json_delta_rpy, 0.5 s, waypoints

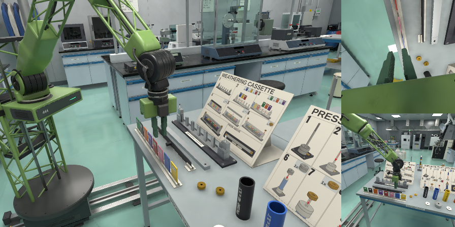R 891 -248 153, -2 1 -100, 72 69 -1, 20. Base. Camera 1138 -853 519, -29 87 -40, 95 30 -4

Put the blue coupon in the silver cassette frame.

{"arm": {"position": {"x": 17.0, "y": -7.1, "z": -5.5}, "rotation": {"roll": -0.6, "pitch": -1.0, "yaw": -0.9}}}
